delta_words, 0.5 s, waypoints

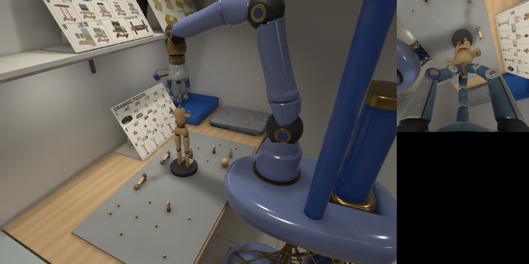R -85 360 875, -2 100 0, -11 -1 99, 10, tips 0 -11 146, 12 8 146, -12 7 146. Base. Camera 1514, -1 50 87, 100 3 0

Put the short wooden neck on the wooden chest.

R right 1 down 10 near 1 close 10t500509495i485493492m514493492
